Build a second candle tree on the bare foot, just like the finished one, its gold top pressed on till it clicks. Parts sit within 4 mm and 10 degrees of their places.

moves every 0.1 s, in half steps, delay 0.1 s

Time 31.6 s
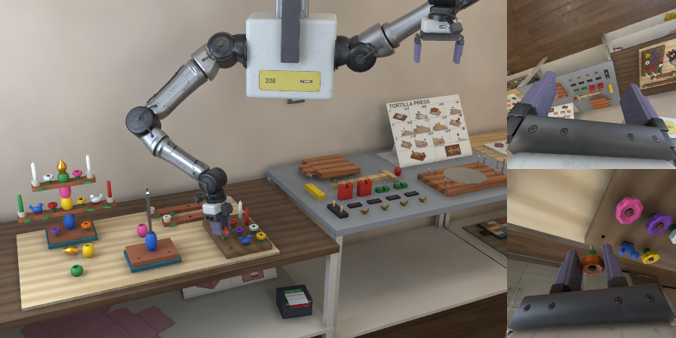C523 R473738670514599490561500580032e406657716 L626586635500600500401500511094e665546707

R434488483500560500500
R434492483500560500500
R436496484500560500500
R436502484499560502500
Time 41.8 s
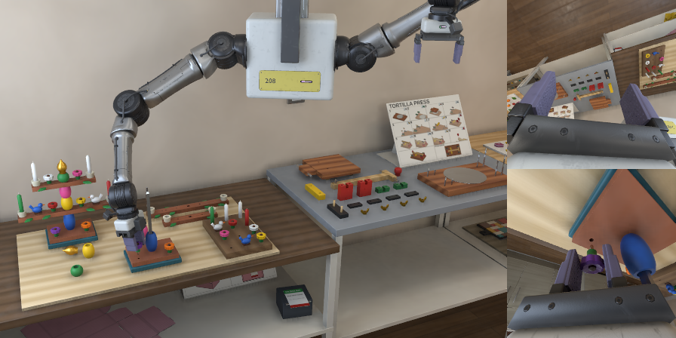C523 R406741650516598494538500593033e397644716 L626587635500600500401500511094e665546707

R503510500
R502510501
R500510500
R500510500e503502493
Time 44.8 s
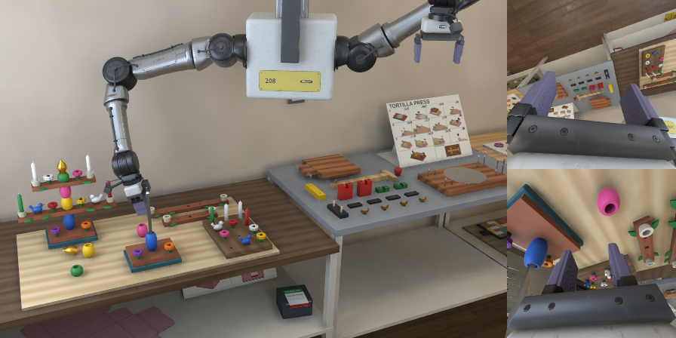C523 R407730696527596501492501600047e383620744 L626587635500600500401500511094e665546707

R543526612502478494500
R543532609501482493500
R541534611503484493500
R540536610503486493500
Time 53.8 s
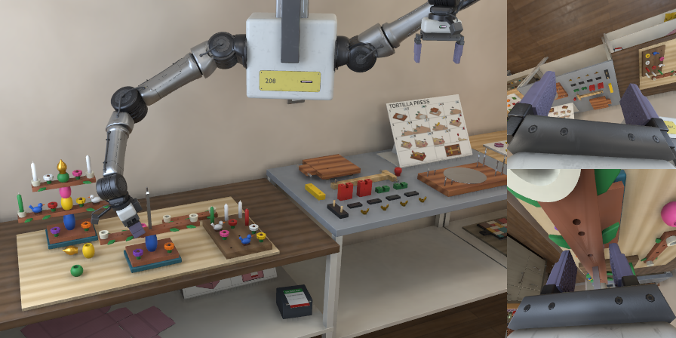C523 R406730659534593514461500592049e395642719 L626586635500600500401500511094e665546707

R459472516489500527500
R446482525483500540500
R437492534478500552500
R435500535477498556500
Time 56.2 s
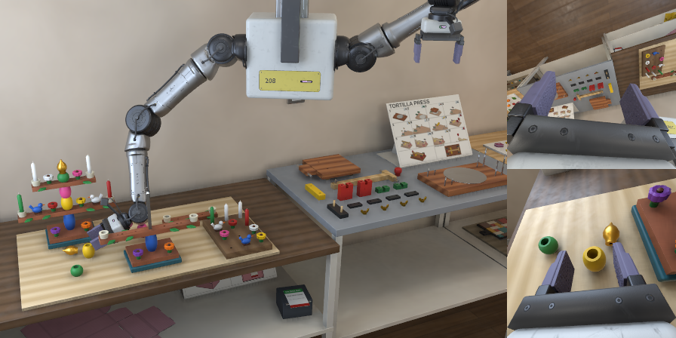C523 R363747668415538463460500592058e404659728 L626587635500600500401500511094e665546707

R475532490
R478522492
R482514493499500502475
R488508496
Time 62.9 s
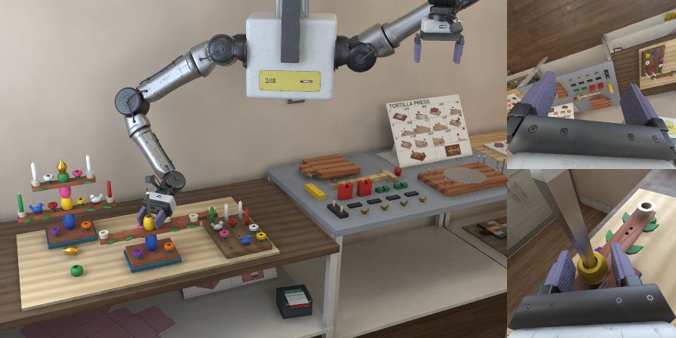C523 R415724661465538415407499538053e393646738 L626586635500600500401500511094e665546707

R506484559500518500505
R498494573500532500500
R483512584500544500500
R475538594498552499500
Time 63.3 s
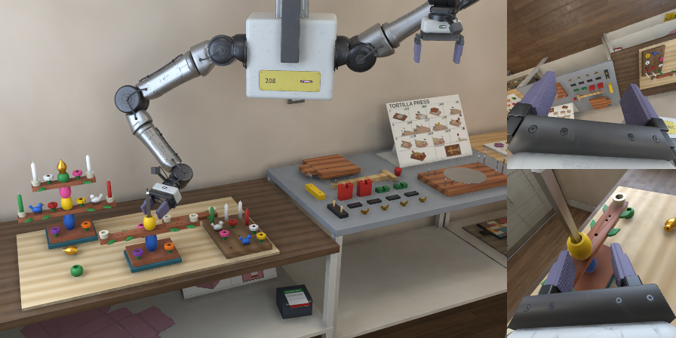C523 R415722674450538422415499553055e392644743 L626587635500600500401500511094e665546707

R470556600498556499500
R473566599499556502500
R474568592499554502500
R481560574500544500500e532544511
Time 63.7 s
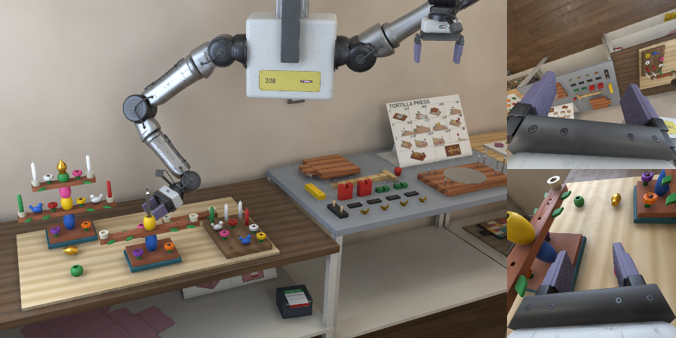C523 R409734695424537447442500582058e398653748 L626587635500600500401500511094e665546707

R486546555500532500500
R492526529500518500500
hold
hold
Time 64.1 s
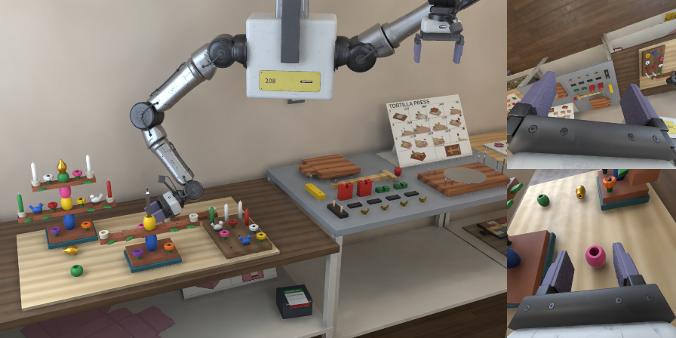C523 R406742705415537463460500592058e403660750 L626586635500600500401500511094e665546707

hold
R498500499
R498502499
R493510497
R485522493
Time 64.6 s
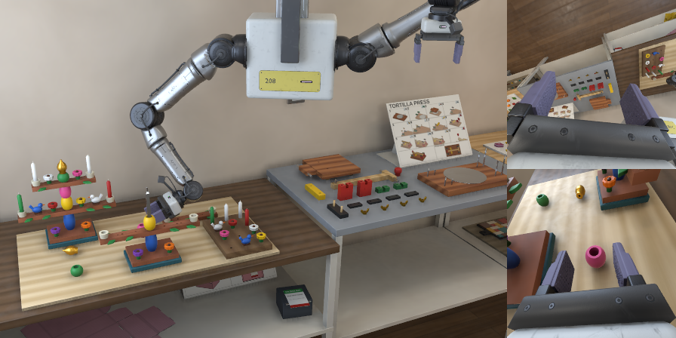C523 R406742705415537463460500592058e403660750 L626586635500600500401500511094e665546707

R476534491
R473542489
R475538490
R476532491
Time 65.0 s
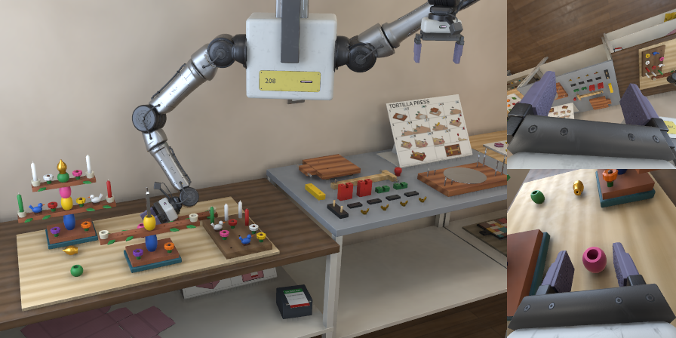C523 R402748703415537463460500592058e406663749 L626587635500600500401500511094e665546707

R478522492
R482514493500500500475
R491508495
R496506499
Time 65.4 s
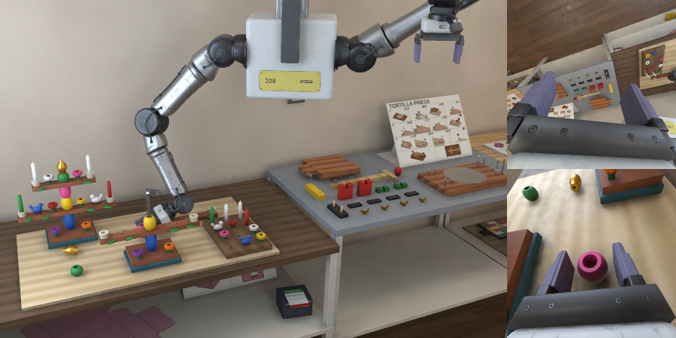C523 R397754701415537463460500592058e408665747 L626586635500600500401500511094e665546707

R498502499
hold
hold
hold
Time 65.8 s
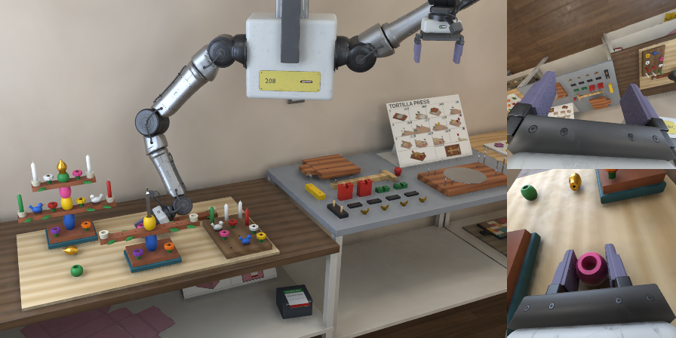C523 R396754701415537463460500592039e408666747 L626586635500600500401500511094e665546707

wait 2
R500484500
R503464500
R507442495500498500500
R513424487500494500500
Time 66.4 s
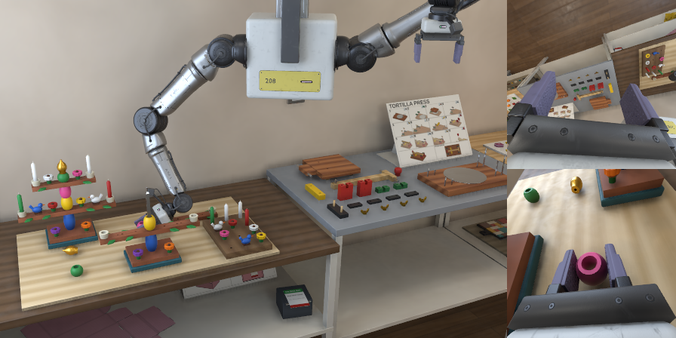C523 R397751701415537463460500592039e406663747 L626586635500600500401500511094e665546707

R522408479500492500500
R529398477499490502500
R536394472499488502500
R539396468499486502500e466448491
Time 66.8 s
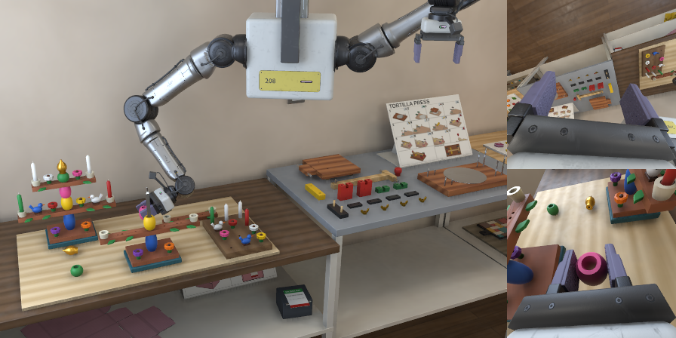C523 R401732697417538458455500589039e397653749 L626586635500600500401500511094e665546707

R540396463499484502500
R543398463499484502500
R545398464500486500500
R545398464500488500500
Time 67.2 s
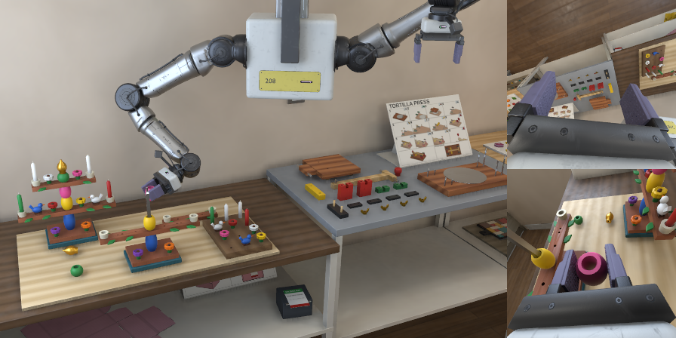C523 R410710690422537449445500584039e391642747 L626587635500600500401500511094e665546707

R542400467499490502500
R538406472499494502500
R535422477499496502500
R525440482
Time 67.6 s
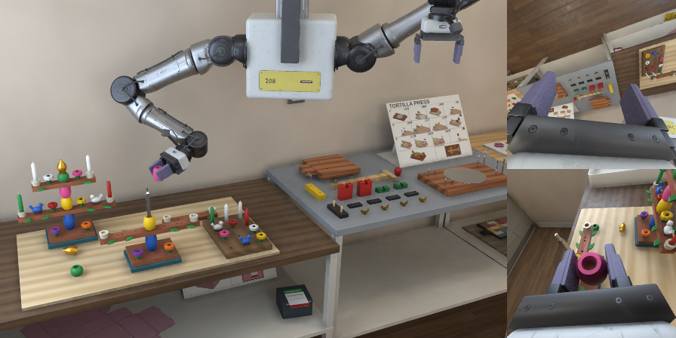C523 R419689684426538444440500580039e389637745 L626587635500600500401500511094e665546707

R513468490
hold
R500500500
hold
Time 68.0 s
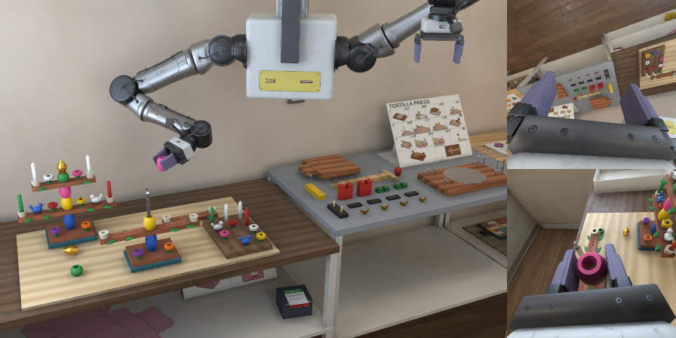C523 R423681681426537443439500579039e389637743 L626586635500600500401500511094e665546707

R500500497
R493500484
R484502469
R475504451501498498500
R471504440
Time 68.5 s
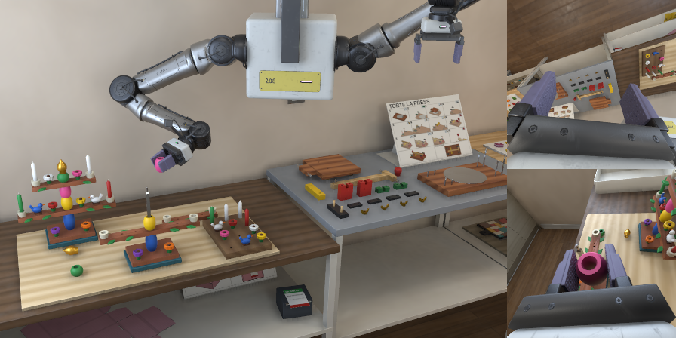C523 R421681678426537443439500579039e388636742 L626586635500600500401500511094e665546707

R468504435
R471508438
R476512450
R484516466
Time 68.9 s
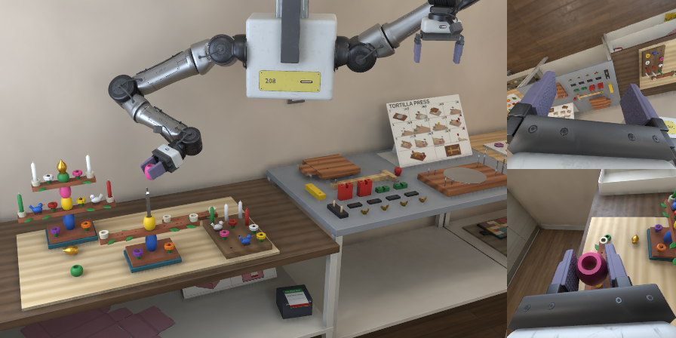C523 R415683665427537443439500579039e389636739 L626587635500600500401500511094e665546707

R493522484 L500500500
R497526495e505508491
R500528500
R500528500
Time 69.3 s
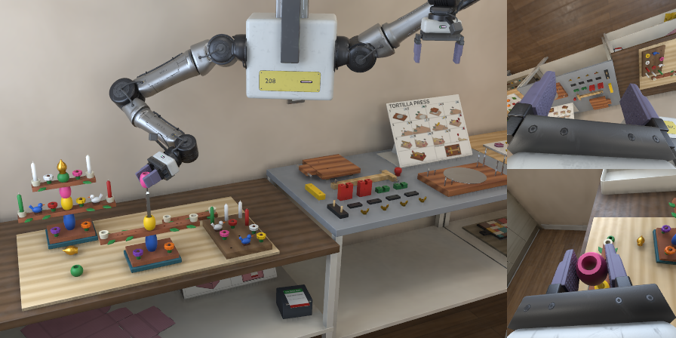C523 R412687660427538443438500579039e390639737 L626586635500600500401500511094e665546707

R502534501
R502542501
R500552500
R500562500
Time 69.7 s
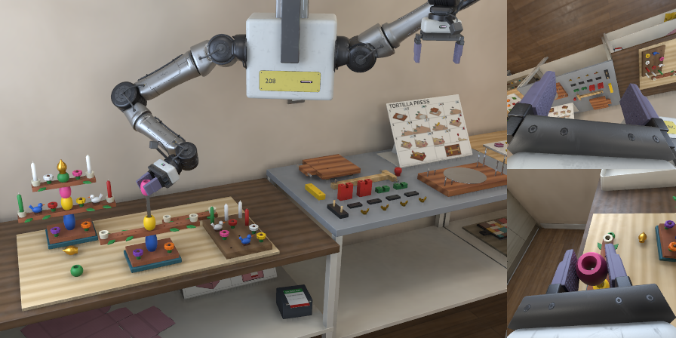C523 R412695660427537443438500579039e391642736 L626586635500600500401500511094e665546707

R502566501
R502562501
R500552500
R500540500501500498514
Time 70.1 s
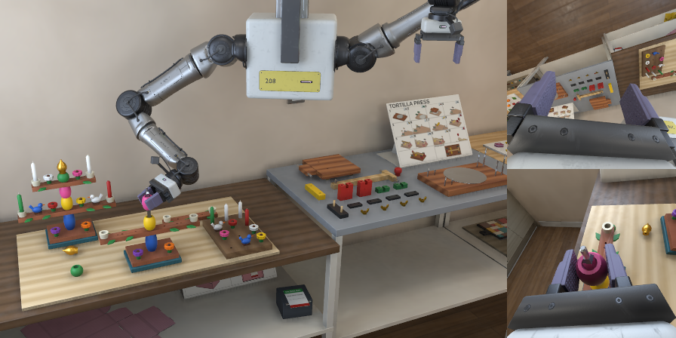C523 R412708660427537443438500579039e395649735 L626586635500600500401500511094e665546707

R500524500
R500510500
hold
hold
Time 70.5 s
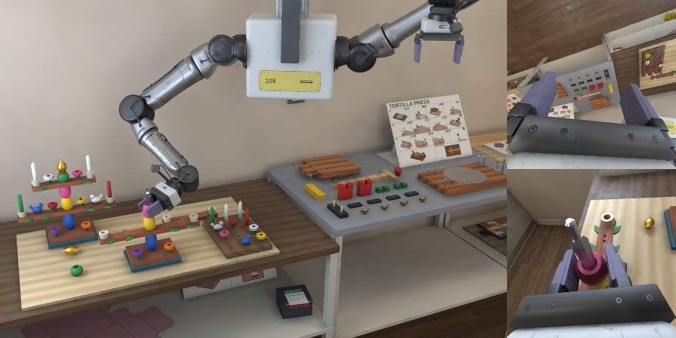C523 R412714660427538443438500579042e397652735 L626586635500600500401500511094e665546707

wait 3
R500500500
hold
hold
R512496510
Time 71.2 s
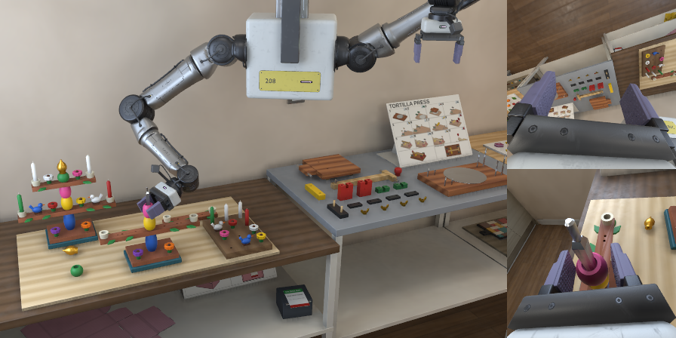C523 R412714660427538443438500579053e397652735 L626586635500600500401500511094e665546707

R530490520501502498500
R553492530506502492500
R573500531514504483494
R594510530521506471500
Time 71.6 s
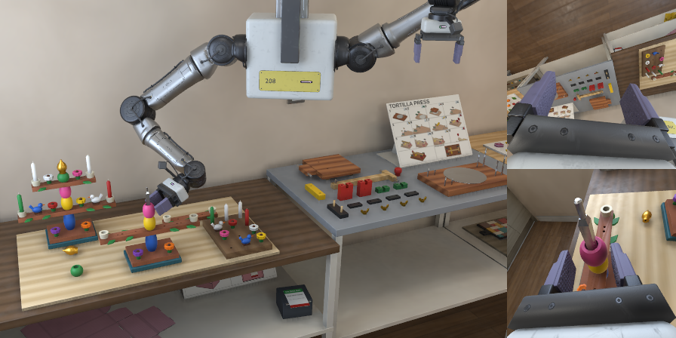C523 R420713665428543445439500579053e398653736 L626586635500600500401500511094e665546707

R609518527527508460500
R618528526534510452500
R622534524534512448500e545544477
R625538524534512448500
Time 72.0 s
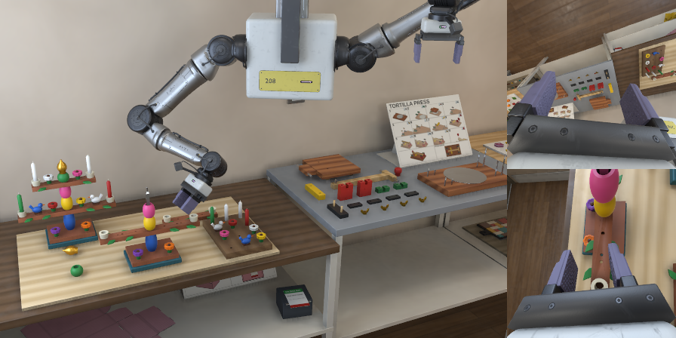C523 R444717671443573462445500583047e404661734 L626587635500600500401500511094e665546707

R625540524533510447500
R623544526531510446500
R622546524529510446500
R622550522529510446500
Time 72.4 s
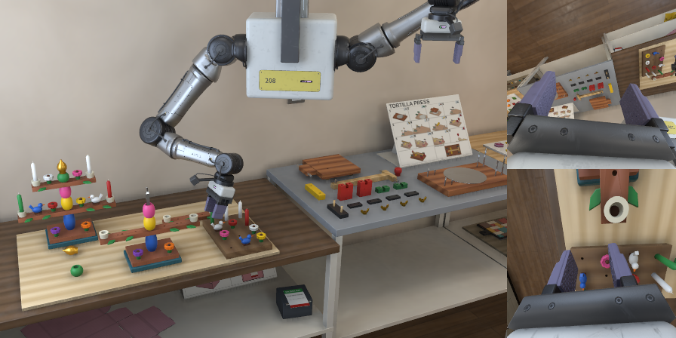C523 R470726676474596486451500587047e415671731 L626587635500600500401500511094e665546707

R620552523527510447500
R614552521524510448500
R607550520522510451500
R588542515517508460500
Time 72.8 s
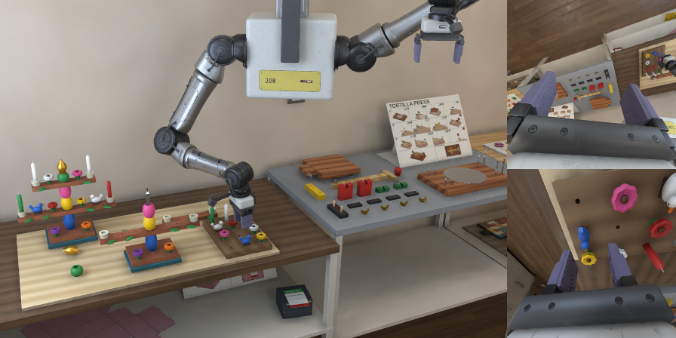C523 R496737681512599505458500591047e427680731 L626586635500600500401500511094e665546707

R568532511512504469500
R536516506507502482500
hold
hold
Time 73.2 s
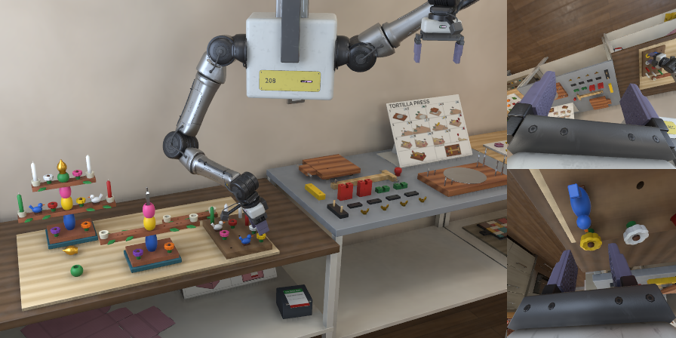C523 R508742683530594513461500592047e435684732 L626586635500600500401500511094e665546707

hold
hold
hold
R499512502
R499524502
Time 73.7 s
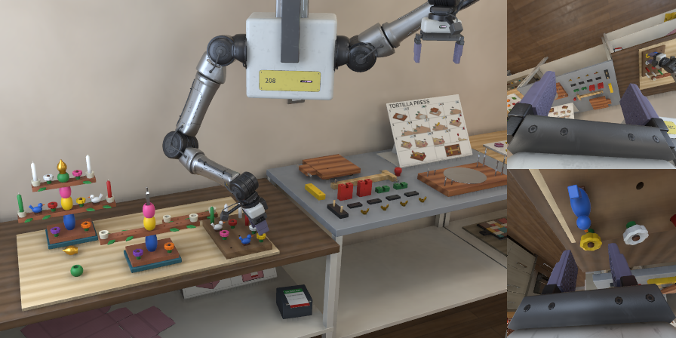C523 R507742683530594513461500592047e435684732 L626586635500600500401500511094e665546707

R502532501
R500532500e513508506
R500530500
R502524501500500500482
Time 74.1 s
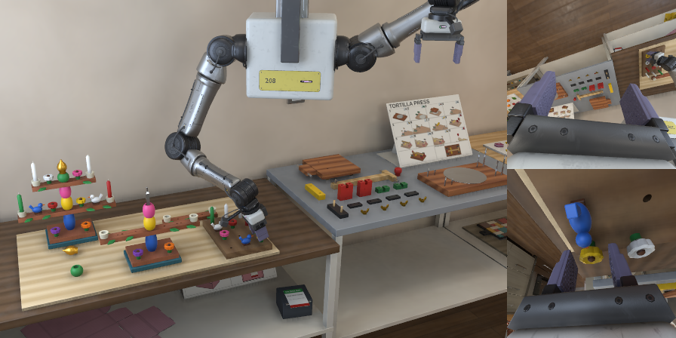C523 R507749683530594513461500592047e437685733 L626587635500600500401500511094e665546707

R501514498
R498508499
hold
hold
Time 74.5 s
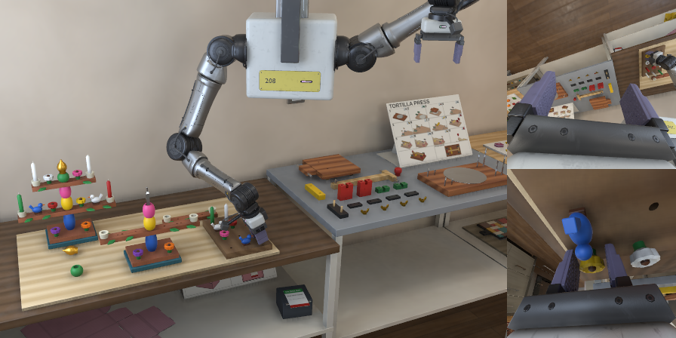C523 R507752683530594513461500592034e438686733 L626586635500600500401500511094e665546707

hold
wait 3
R500486500
R500470500
R500456500
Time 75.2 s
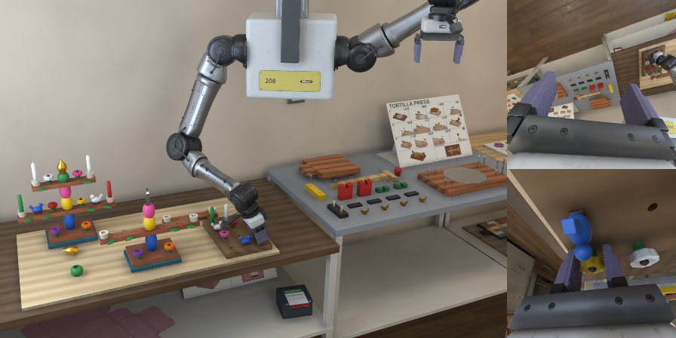C523 R507751683530594513461500592033e438685733 L626586635500600500401500511094e665546707

R498448499500504500500
R484442495500520500500
R468442492500538500500
R455444489500552500500
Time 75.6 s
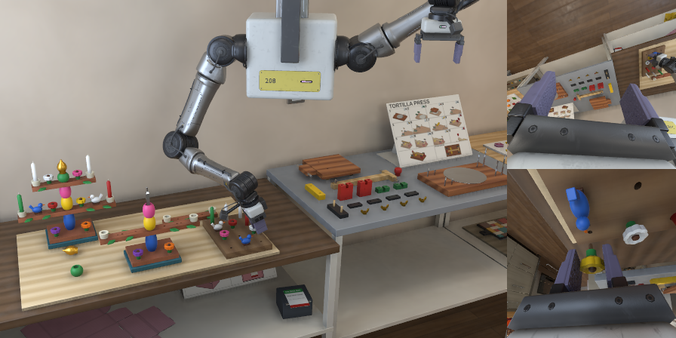C523 R506740683531595510467500594033e434684734 L626586635500600500401500511094e665546707

R450444488500560500500
R447444486500564500500e478490552
R446446487500564500500e484492551
R446446487500564500500e488490547
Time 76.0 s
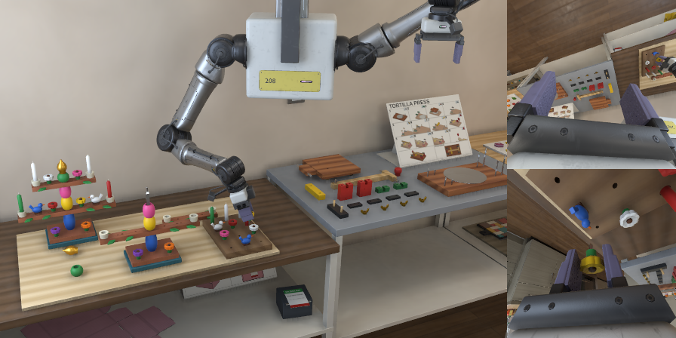C523 R496728680532595497508500600033e428681743 L626586635500600500401500511094e665546707

R445446486500564500500e492492542
R445454486500564500500
R443462487500564500500
R443470487500566500500
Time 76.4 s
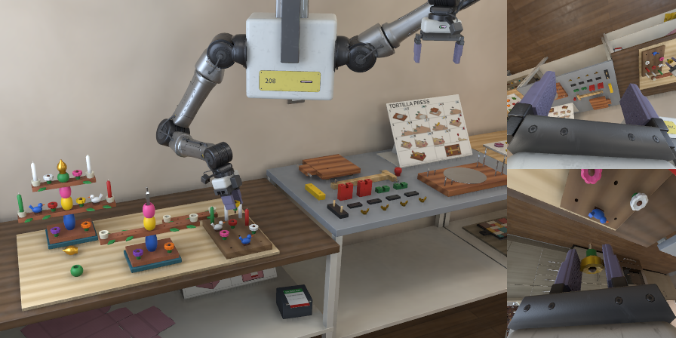C523 R484717677528594482553500585033e426679753 L626587635500600500401500511094e665546707

R443480487500566500500
R443486487500564500500
R443486487500564500500e531512528
R442486489500564500500e536514522
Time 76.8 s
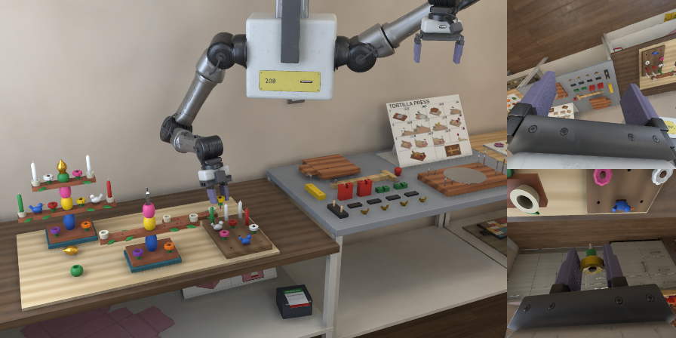C523 R472712674517594472586500551033e428680760 L626586635500600500401500511094e665546707

R444488490500564500500e539516516
R442492489502564501500
R442496489502564501500
R442504489499564502500
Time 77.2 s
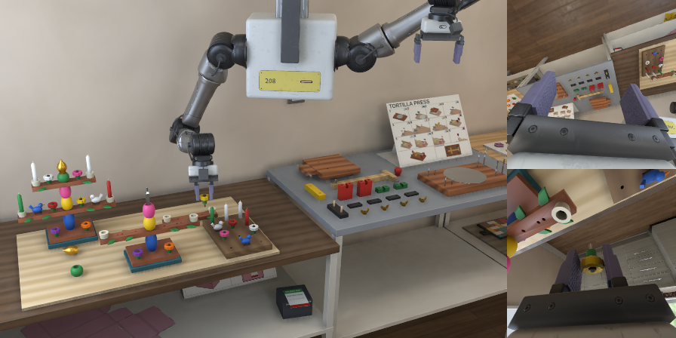C523 R459709672502595468600500505033e436683764 L626587635500600500401500511094e665546707

R442514492499564502500
R442522492500564500500
R442526492500564500500
R442528492502564501500
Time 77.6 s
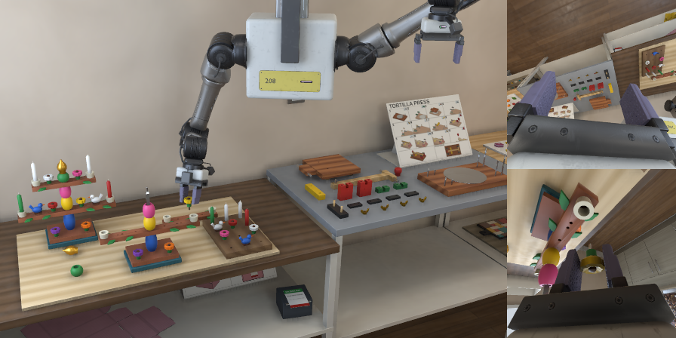C523 R447712670487595470591499459033e445687763 L626586635500600500401500511094e665546707

R444530493502564501500
R445528491499562502500
R448526494499558502500
R457522496500548500500
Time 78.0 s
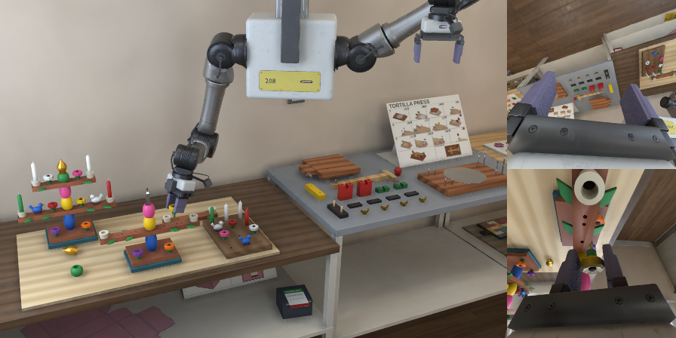C523 R434718668475595480562500422033e455691758 L626586635500600500401500511094e665546707

R468516495500536500500
R484508497500520500500
hold
R499500502
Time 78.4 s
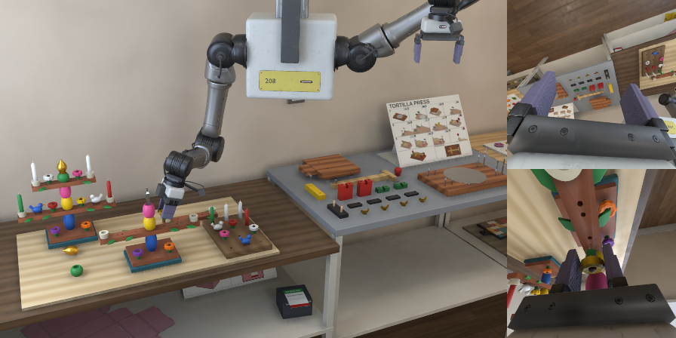C523 R428721668470595487539500408033e459692752 L626586635500600500401500511094e665546707

R500500500502500501500
hold
hold
hold
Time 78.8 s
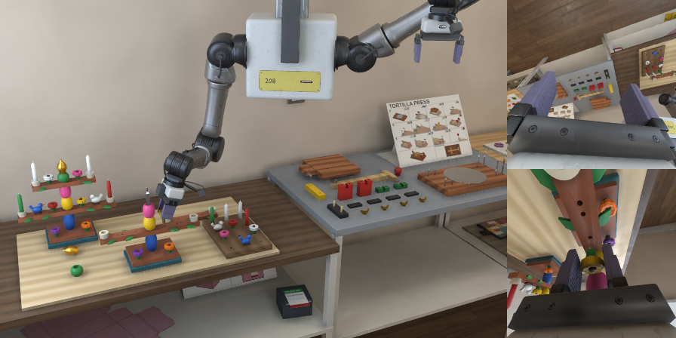C523 R427721668470595488538500408033e459692752 L626586635500600500401500511094e665546707

R499504502
R498508499498498499500
R500510500
R500510500
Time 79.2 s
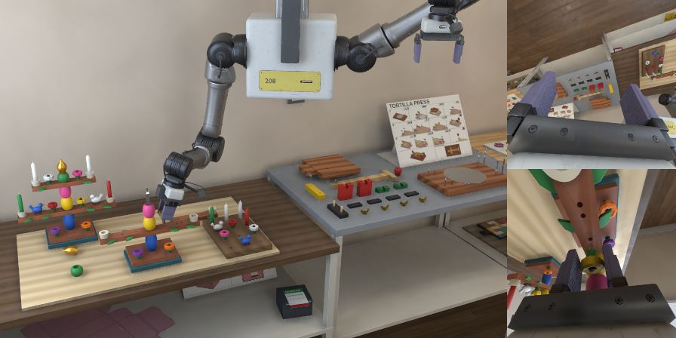C523 R427723668470595487539500408033e459692752 L626586635500600500401500511094e665546707

R500510500
R500510500499500502500
R500512500
R500512500
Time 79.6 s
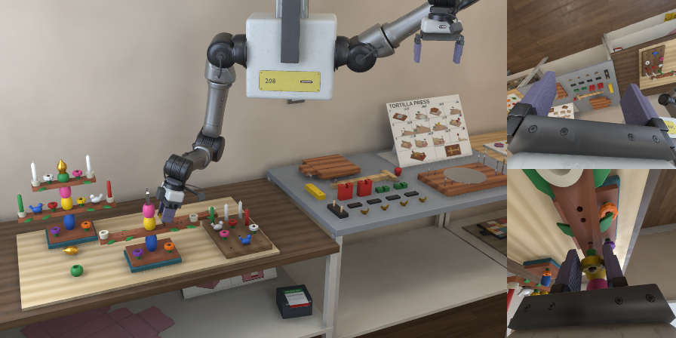C523 R427725668470594487539499408033e460692753 L626586635500600500401500511094e665546707

R500512500
R500510500
R500510500500500500514
R500508500
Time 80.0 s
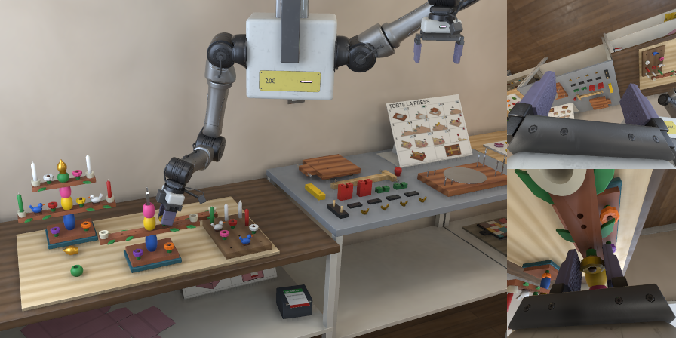C523 R427727668470594487539499408033e460692753 L626586635500600500401500511094e665546707

hold
R500502500
hold
hold
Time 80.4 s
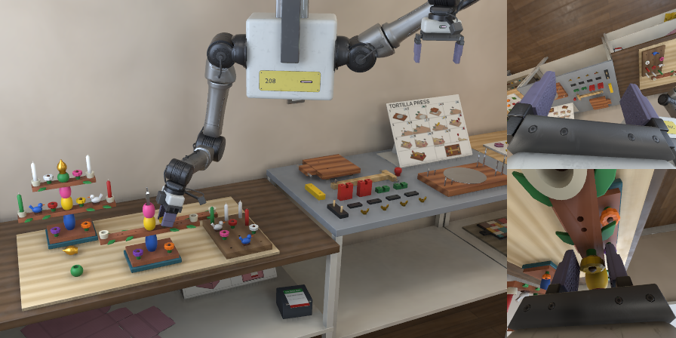C523 R427728668470594487539500408044e460692753 L626586635500600500401500511094e665546707

hold
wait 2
R504486501500498500500
R509472505501494498490
R514468509501482498500
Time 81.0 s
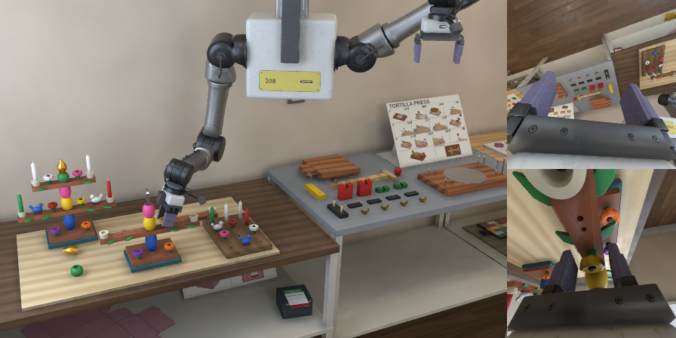C523 R428727668470594486539499408047e460692753 L626586635500600500401500511094e665546707

R518472512501468496500
R525482517501454496500e460486540
R529492521504444495500
R531498522505438497500
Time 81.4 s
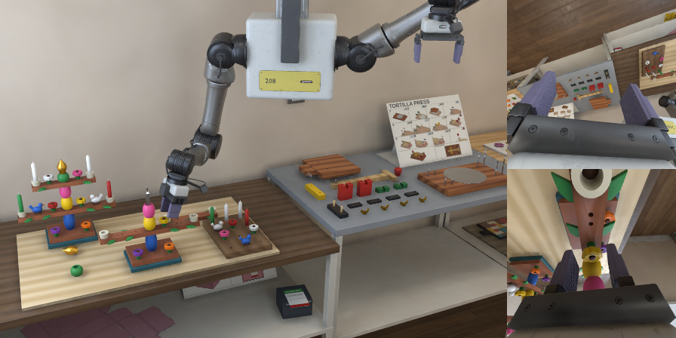C523 R432721670475595481558499419038e455691759 L626586635500600500401500511094e665546707

R532500521507436495500
R531502522507434495500
R531500525505434497500
R531500525505436497500
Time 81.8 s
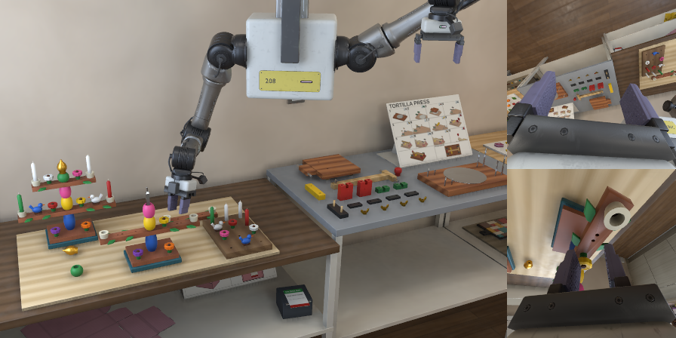C523 R438721675488597477589500454037e444686767 L626586635500600500401500511094e665546707

R531500525507436498500
R529502524508436499500
R531500525508434499500
R531500525507434501500
